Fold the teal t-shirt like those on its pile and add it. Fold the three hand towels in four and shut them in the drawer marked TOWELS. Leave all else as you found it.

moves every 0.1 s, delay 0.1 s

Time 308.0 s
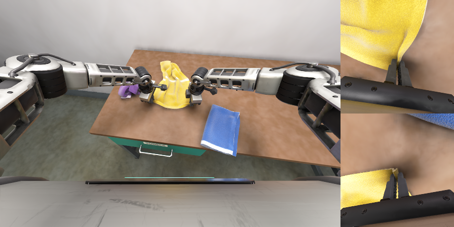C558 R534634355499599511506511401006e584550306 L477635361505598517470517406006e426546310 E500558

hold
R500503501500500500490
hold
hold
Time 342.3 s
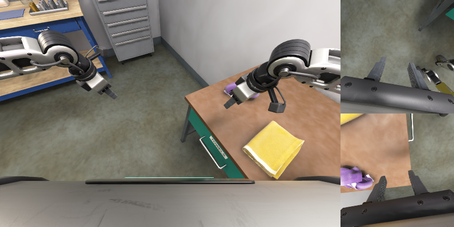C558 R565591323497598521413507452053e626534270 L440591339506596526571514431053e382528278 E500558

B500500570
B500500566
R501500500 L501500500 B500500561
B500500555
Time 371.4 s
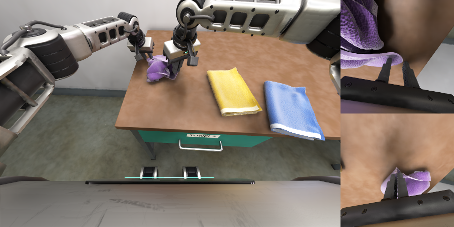C558 R509577355488597523412500452004e581522311 L474594405516588545403507521027e437536315 E500558

L503505498499500499496
L504505498499500498500
L503505498499500498495
L504505498
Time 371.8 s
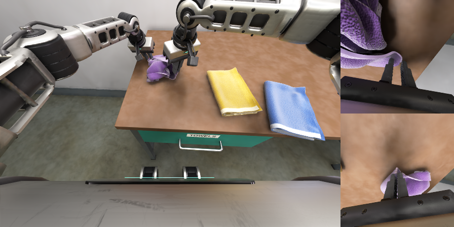C558 R509577355488597523412500452004e581522311 L475594404518588545403509521018e437536314 E500558

L503505499498500499493
L504505498498501499494
L503505498499500499495
hold
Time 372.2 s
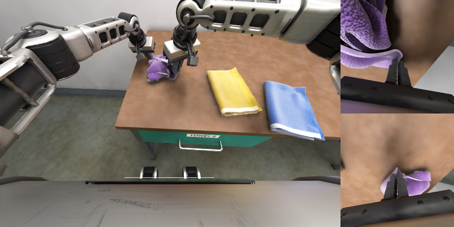C558 R509577355488597523412500452004e581522311 L477594404520588544403511521005e438536315 E500558

L501505499499500500500
hold
hold
hold
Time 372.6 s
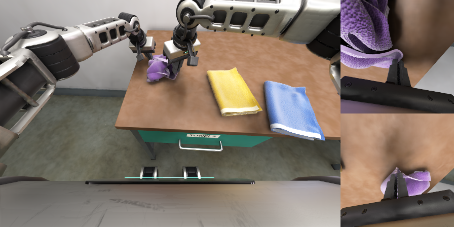C558 R509577355488597523412500452004e581522311 L477593404521587544403512521003e438536315 E500558

hold
R500498501 L500494498
R500495501500499500500 L500484497499499500500
R501491500501497499500 L499477496499496498500
R503489501502494498500 L498476494498492496500
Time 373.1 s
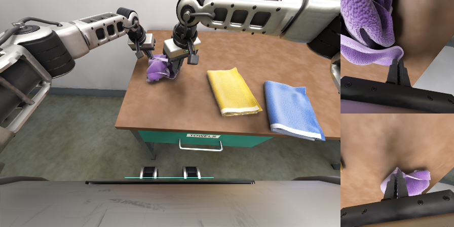C558 R509576355487597523413500451004e581521310 L477589403520588543403512520003e436534314 E500558

R507488502503491497500 L496480492497488494500
R510488503503490497500 L494484491496485493500
R512488503504490497500 L493487490496485492500
R513488504504490497500 L493487490496485492500
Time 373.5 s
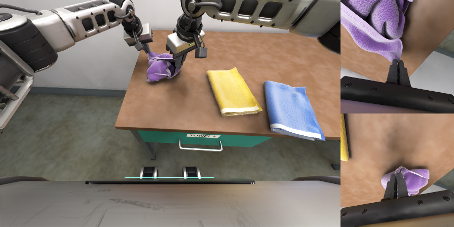C558 R512571356488596525420506441004e583519310 L475581400520588543402522501003e430530313 E500558

R511488504504489497500 L494486490496485492500
R510488504503489498500 L495485490496485492500
R509488504503490497500 L495485490496485493500
R510488505504490497500 L495486490496485493500
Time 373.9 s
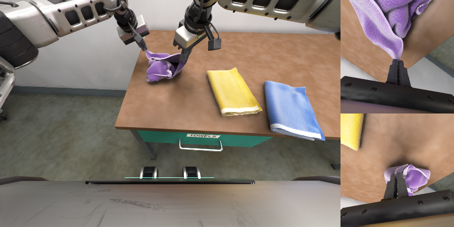C558 R517566358488595529430512430004e587517308 L473575395521588543408532479003e423526312 E500558

R509489505504489497500 L496485490496485492500
R509489505504489497500 L495485489496484492500
R508488505504490497500 L496485489496484492500
R508488505504490497500 L496485489496485493500
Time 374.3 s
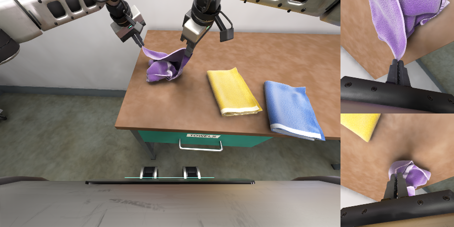C558 R521561360487594532443520420004e590515306 L471569391521588542419540457003e418523310 E500558

R508489506503490497500 L496484488496485493500
R508489506503490497500 L497485488496485492500
R508489506504490497500 L497485488496485492500
R507488506504489498500 L497485488496485493500
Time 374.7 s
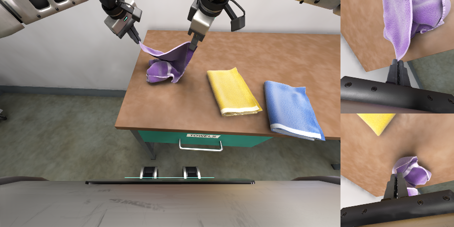C558 R524556362486593535456526414004e592513304 L469562386521588542435545438003e413521307 E500558

R507488506504489498500 L497485488496484493500
R507489507504490497500 L498485488496484492500
R506489507504490497500 L498484488496485492500
R506489507503490497500 L498485487496485493500
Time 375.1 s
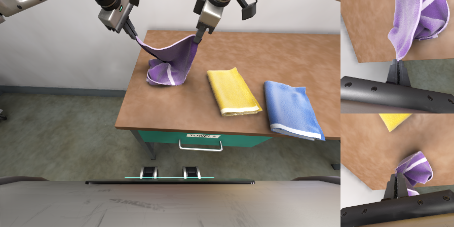C558 R527551365484591538471533410004e595512303 L468556381521588542457547423003e409518305 E500558

R507490508503490497500 L498485487496485493500
R507490509504489497500 L499485487496485492500
R506489509504489497500 L499486487496485492500
R505489508504490498500 L499485487497485493500
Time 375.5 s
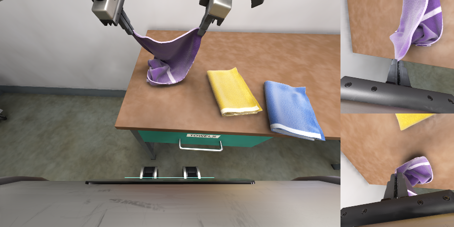C558 R530547368482590540487538408004e596511302 L467549375522588541480545413003e406515302 E500558

R503487505505491498500 L500482486498487494500
R502483501505493498500 L500479485500490495500
R501475493506496499500e506486492 L499473483503494497500
R501468485507499499500e509484489 L499467481506498499500
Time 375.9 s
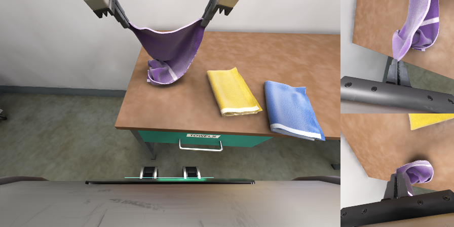C558 R531540369480588544499544410004e597510301 L467541369522587544498545411003e403512300 E500558

R501462477508500500500e511484487 L500462479507500500500
R501461474507500500500 L500462477507500500500
R501463473507500500500 L499464476507500500500e491485486
R500467473507500500500 L499467475507500500500e491485485
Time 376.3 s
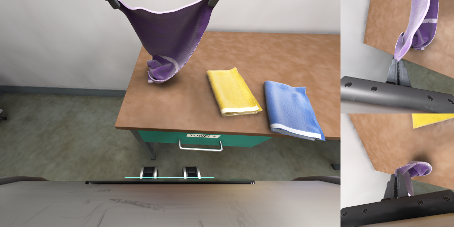C558 R532524360480582553500554416004e601503296 L467525360522582553499554416003e399507295 E500558

R500469472506500500500 L500469474506500500500
R500471472505500500500 L500471473506500500500
R500475473505500500500 L500475473505500500500
R500480476505500500500 L500480475505500500500
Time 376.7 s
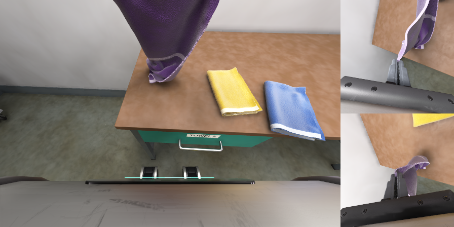C558 R532511348480577560500562421004e604497290 L466512348522577560499562421003e395501289 E500558

R500485481504500500500 L500485481504500500500
R500489486502500500500 L500489486
R500494492 L500494492501500500500
hold
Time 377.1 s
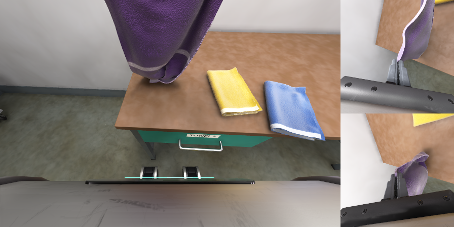C558 R532505341480574564500566425004e606494287 L466506341522574563499565424003e394499285 E500558

hold
hold
hold
hold
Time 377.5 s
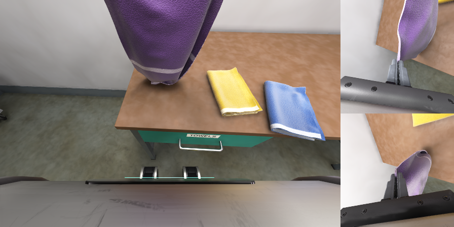C558 R532505340480574564500565424004e606494287 L466506340522574564500565424003e394499285 E500558

hold
R500497500 L500497500
R500491500e500490498 L500491500e500491499
R500484500e501482498 L500484500e499483499
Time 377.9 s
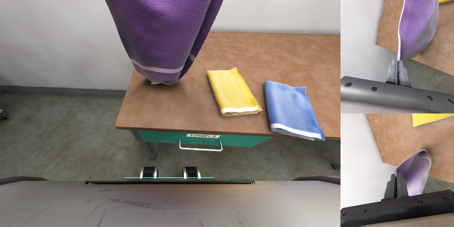C558 R532504340480574564500565424004e606494287 L466506340522574564500565424003e394499285 E500558

R500479499e501478499 L500479500e499478499
R500476500e499478500 L500476500e500477500
R500474500e499477500 L500474500e501477500
R500476500e499478500 L500476500e501478500
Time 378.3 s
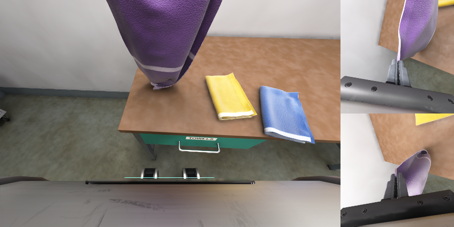C558 R532504340480574564500565424004e606494286 L466505341522574564500565424003e394499285 E500558

R500479500e500480500 L500479500e500479500
R500481500e500480500 L500481500e499480500
R500479500e500479500 L500479500e500479500
R500480500e500480500 L500479500e500480500
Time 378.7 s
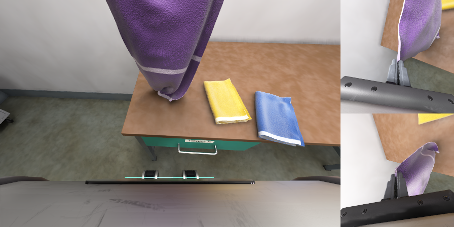C558 R532503340480574564500565424004e606494286 L466504340522574564499565424003e394499285 E500558

R500480500e500480500 L500480500e500480500
R500480500e500480500 L500480500e500480500
R500480500e500480500 L500480500e500480500
R500480500e500480500 L500480500501500500500e500480500
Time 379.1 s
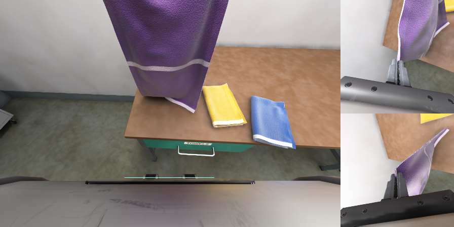C558 R532503340480574564500565424004e605494286 L466504341522574564500565424003e394499285 E500558

R500481500e501480500 L500481500e499480500
R500480500e501479500 L500480500e499479500
R500481500e501479500 L500481500e499479500
R500485500e502482500 L500485500e499482499
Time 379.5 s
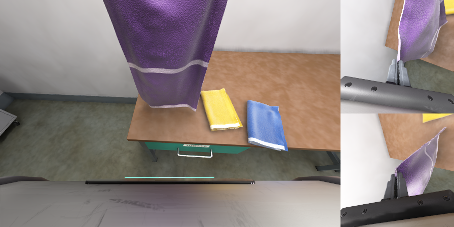C558 R532504340480574564500565424004e606495286 L466505341522574564499566425003e394499285 E500558

R500492500e501490500 L500492500e499489499
hold
hold
hold
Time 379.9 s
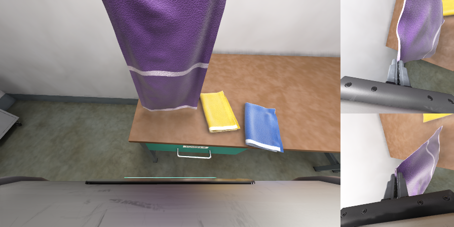C558 R532505340480574564500565424004e606494286 L466506340522574564499566425003e393498285 E500558

hold
hold
hold
hold
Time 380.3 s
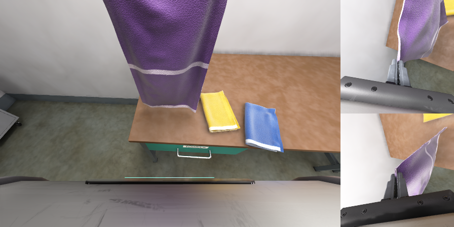C558 R532505340480574564500565424004e606494286 L466506340522574564499566425003e393498285 E500558

hold
hold
hold
hold
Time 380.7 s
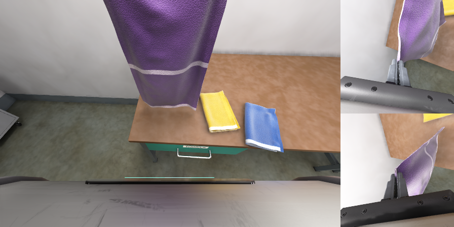C558 R532505340480574564500565424004e606494286 L466506340522574564499566425003e393498285 E500558

hold
hold
hold
hold
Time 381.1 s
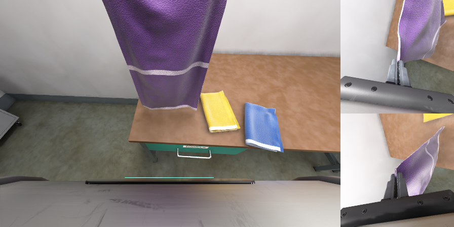C558 R532505340480574564500565424004e606494286 L466506340522574564499566425003e393498285 E500558

hold
hold
hold
hold
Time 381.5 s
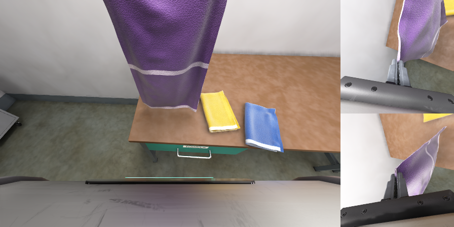C558 R532505340480574564500565424004e606494286 L466506340522574564499566425003e393498285 E500558

hold
hold
hold
hold
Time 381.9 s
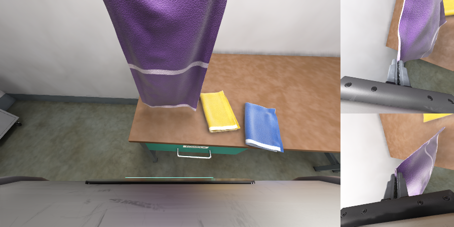C558 R532505340480574564500565424004e606494286 L466506340522574564499566425003e393498285 E500558

hold
hold
hold
hold
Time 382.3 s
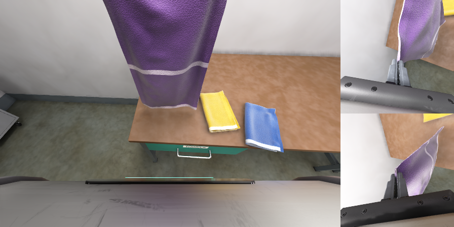C558 R532505340480574564500565424004e606494286 L466506340522574564499566425003e393498285 E500558

hold
hold
hold
hold
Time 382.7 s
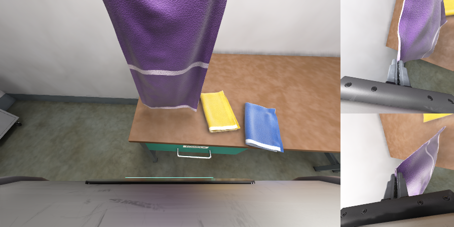C558 R532505340480574564500565424004e606494286 L466506340522574564499566425003e393498285 E500558

hold
hold
hold
hold
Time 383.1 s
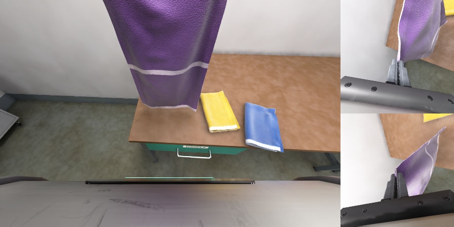C558 R532505340480574564500565424004e606494286 L466506340522574564499566425003e393498285 E500558

hold
hold
hold
hold
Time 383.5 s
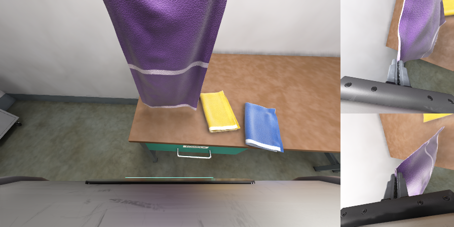C558 R532505340480574564500565424004e606494286 L466506340522574564499566425003e393498285 E500558

R501499491500502498500 L500496491499498502500
R501499480499504496500 L500493482498496505500
R501499471497505495500 L501493472497495506500
R501500466496505495500 L502497467496495506500
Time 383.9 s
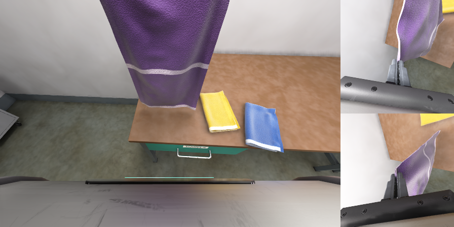C558 R532505335485575564499565424004e605492286 L466504336516576563499564423003e395496284 E500558

R501501463494504495500 L501499463494496505500
R500502462493503496500 L500500462493497504500
R500502463493502497500 L500501463493498503500
R500501467493501497500e497489492 L500501467492499502500e501486489
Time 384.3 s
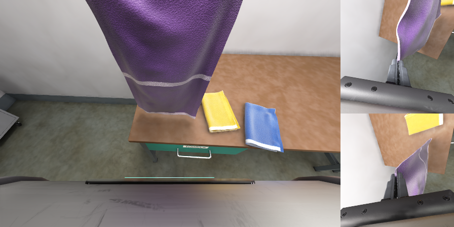C558 R532505319493581558499558418004e603487284 L467504320508581558500558418003e397490283 E500558

R500500473492501498500 L500501473492499501500e500486486
R500500481493500500500 L500500481493499500500e500491490
R500502494495500500500 L500502494
R500506509499500500500 L500506509
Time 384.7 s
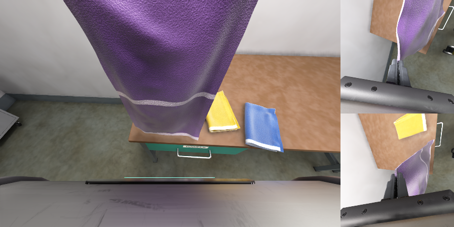C558 R532505309495587550499550413004e602483281 L466504310506587549500550413003e397485279 E500558

R500523534503500500500 L500523534503500500500
R500542557507500500500 L500542557506500500500
R500561570507500500500 L500562569507500500500e494533521
R500574571506500500500 L500575571506500500500e496536522
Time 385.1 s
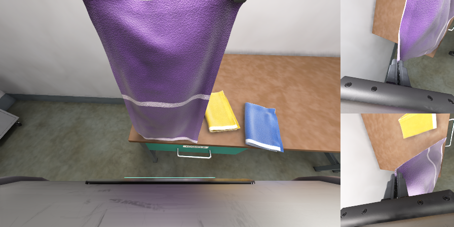C558 R532518326496584554499554416004e603490286 L467517326506584553500553415003e397491283 E500558

R500580567 L500580567e500538523
R500579565 L500580565e506540525
R500574562500500500500 L500575562e511540525
R500567557499500501500 L500568557499501500500
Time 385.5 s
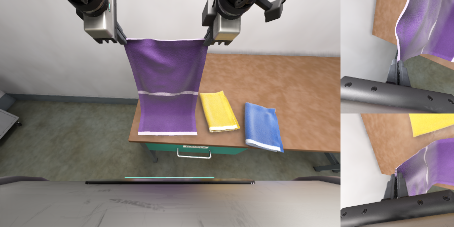C558 R532551354496582557499557418004e603507296 L467550355505583556500556417003e397507293 E500558

R500558551499499501500e483527517 L500559551
R500550546499499500500 L500550546499500500500
R500538538499500500500 L500539538498500500500
R500528529498500500500 L500528529
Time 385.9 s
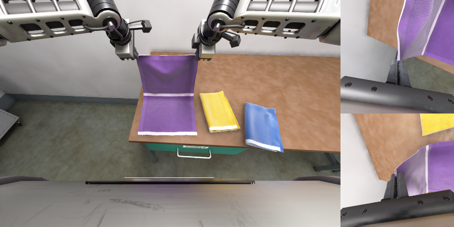C558 R533575375495584554500554416004e596519304 L467574375505584554499554416003e405520302 E500558

R500514516 L500514515499500500500
L500504505
hold
hold
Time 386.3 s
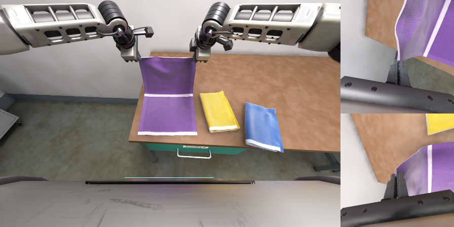C558 R533580380495585553500553415004e591523307 L467579381505585553499553415003e410524306 E500558

hold
hold
hold
hold
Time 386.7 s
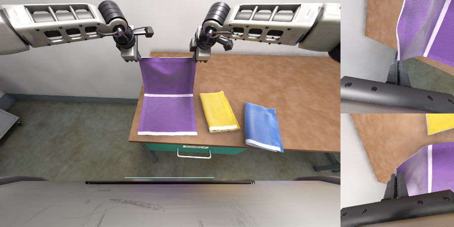C558 R533580380495585553499553415004e591523306 L467579381505585553499553415003e410524306 E500558

hold
hold
hold
hold
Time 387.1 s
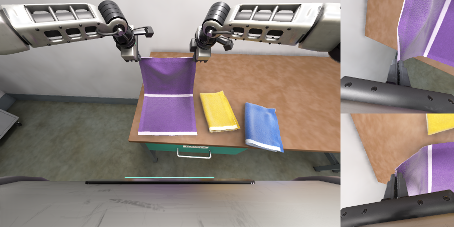C558 R533580380495585553499553415004e591523306 L467579381505585553499553415003e410524306 E500558

hold
hold
hold
hold
hold
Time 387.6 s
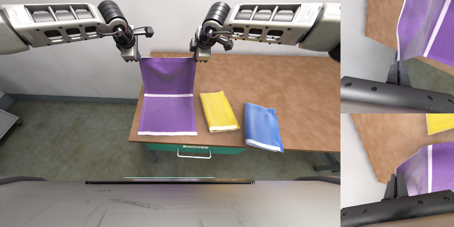C558 R533580380495585553499553415004e591523306 L467579381505585553499553415003e410524306 E500558

hold
hold
hold
hold
hold
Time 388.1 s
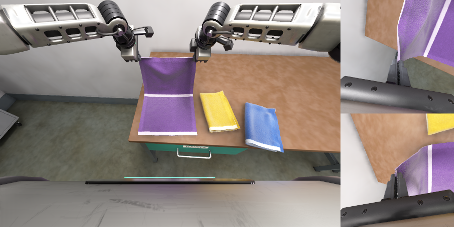C558 R533580380495585553499553415004e591523306 L467579381505585553499553415003e410524306 E500558

hold
R500500491 L500501490
R501501480 L501502479500500499500
R501501469 L501503468
R501503462 L501505462
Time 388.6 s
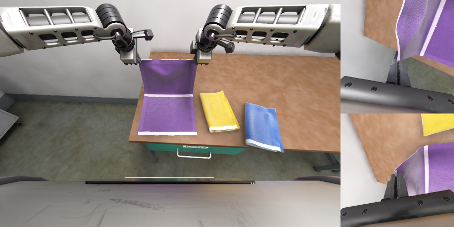C558 R533580375495584553499553415004e593523305 L467580375506585553500553415003e407524304 E500558

R501507459 L501508459
R501511459 L501510459e486499489
R501514460e512503492 L501513460e489502491
R501517461498500500500 L500516462498500500500
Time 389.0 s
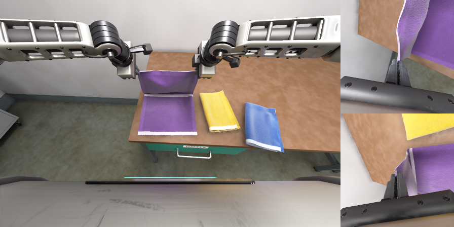C558 R533583358495584554499554416004e600523301 L468583358506584553500553415003e400523299 E500558

R500520463 L500521463
R500526465498500500500 L500526464498500500500
R500527467498500500500 L500527467498500500500
R500529468497500500500 L500529469497500501500
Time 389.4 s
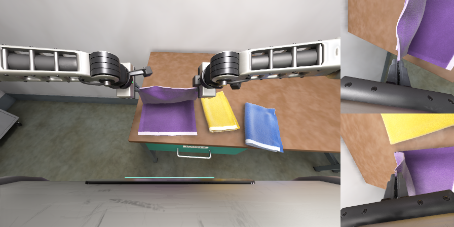C558 R533593342495586552499552414004e604528298 L468593342507586551500552414003e396529296 E500558

R500531471497500500500 L500531470497500501500
R500533473497500500500e498517499 L501533472497500500500e500516499
R500534474e497518500 L500535474e501517498
R500535475498500500500 L500535475497500500500
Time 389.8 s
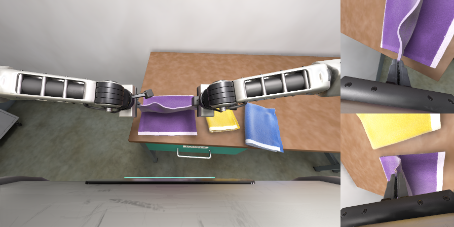C558 R533606330495587548499548413004e604535297 L467606330506587548499548412003e396535295 E500558

R500536476497500500500 L500536475497500500500
R500535478497500500500 L500536477496500500500
R500532480496500500500 L500532479496500500500
R500527482496500500500 L500527481496500500500
